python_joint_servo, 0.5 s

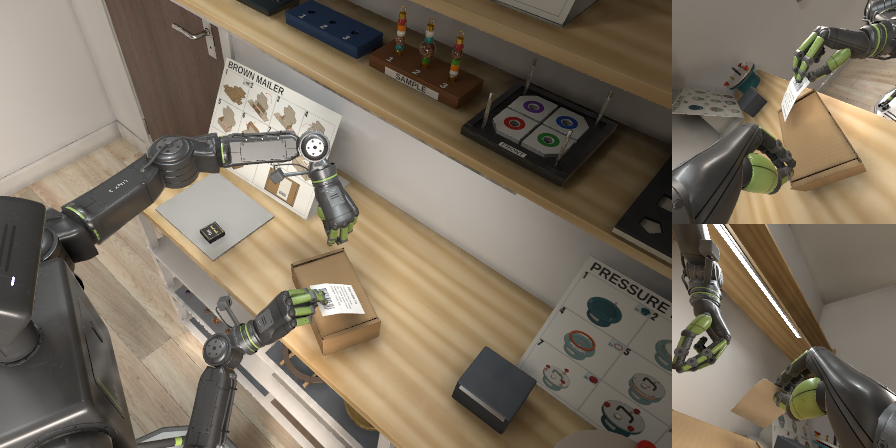R joints 12 -1 -54 100 82 59 -92, 497 31 955, 97 -6 -23, 22 -11 97, 0, tips 15 40 124, 23 50 125, 6 51 125, -10 43 56, -22 42 51. L joints 90 31 -91 50 125 -76 -71, 599 180 936, -1 0 -100, -8 100 0, 0, tips 15 -43 123, 24 -51 125, 6 -50 125, -10 -41 60, -22 -40 55. Torso joints 377. Base. Camera 261 -517 1876, 29 59 -75, 89 -45 0
right.servo_j([0.216, -0.023, -0.935, 1.740, 1.438, 1.028, -1.600])
right.gripper.move(0.000)
right.move_thumb(0.015, 0.040, 0.124)
right.move_index(0.023, 0.050, 0.125)
right.move_middle(0.006, 0.051, 0.125)
right.move_ring(-0.010, 0.043, 0.056)
right.move_little(-0.022, 0.042, 0.051)
left.servo_j([1.577, 0.533, -1.593, 0.877, 2.188, -1.319, -1.232])
left.gripper.move(0.000)
left.move_thumb(0.015, -0.043, 0.123)
left.move_index(0.024, -0.051, 0.125)
left.move_middle(0.006, -0.050, 0.125)
left.move_ring(-0.010, -0.041, 0.060)
left.move_little(-0.022, -0.040, 0.055)
torso.move(0.377)
base.move(0.000, 0.000, 0.000)

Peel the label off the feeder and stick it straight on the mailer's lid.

right.servo_j([0.299, -0.062, -1.029, 1.639, 1.468, 1.131, -1.570])
right.move_thumb(0.016, 0.050, 0.120)
right.move_index(0.022, 0.043, 0.122)
right.move_middle(0.005, 0.046, 0.122)
right.move_ring(-0.010, 0.042, 0.056)
right.move_little(-0.021, 0.041, 0.051)
left.servo_j([1.577, 0.534, -1.593, 0.879, 2.188, -1.318, -1.231])
left.move_thumb(0.015, -0.044, 0.122)
left.move_index(0.024, -0.050, 0.125)
left.move_ring(-0.010, -0.042, 0.059)
left.move_little(-0.021, -0.040, 0.055)
